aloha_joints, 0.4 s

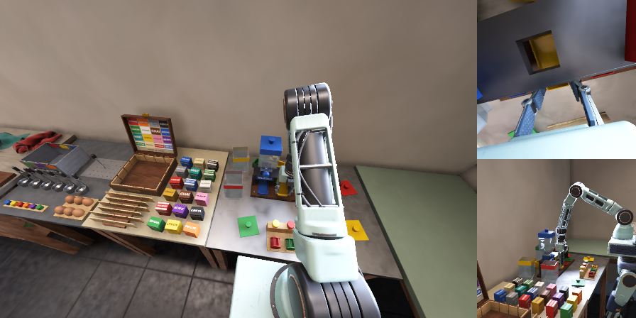R joints -11 56 -18 105 37 24 -35, 499 -28 60, 1 0 -100, 1 -100 0, 55. Torso joints 436. Base. Camera -2 147 832, 67 10 -74, 15 -99 0
[-0.191, 0.972, -0.308, 1.839, 0.654, 0.422, -0.606, 0.40, 0.436, 0.000, 0.000, 0.000]

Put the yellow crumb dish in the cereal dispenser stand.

[-0.183, 0.981, -0.300, 1.836, 0.656, 0.412, -0.611, 0.36, 0.436, 0.000, 0.000, 0.000]
